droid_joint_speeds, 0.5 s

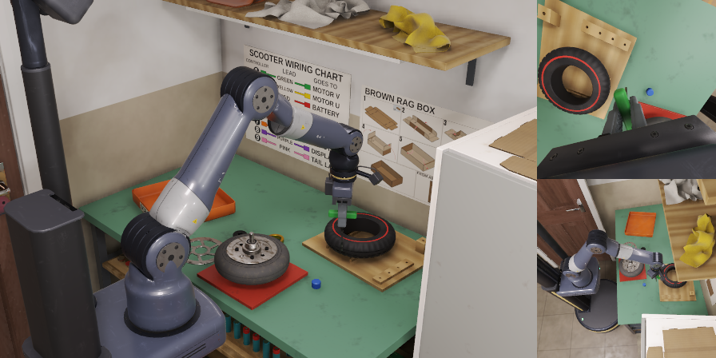R joints 6 47 71 0 61 48, 590 -55 169, 1 -1 -100, -81 -59 -1, 15. Torso joints 552. Base. Camera -595 -1011 1060, 62 64 -45, 72 -70 -1

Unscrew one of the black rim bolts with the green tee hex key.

[-0.33, -0.46, 0.64, -0.01, -0.17, 2.33, 1.00, 0.000, 0.000, 0.000, 0.000]
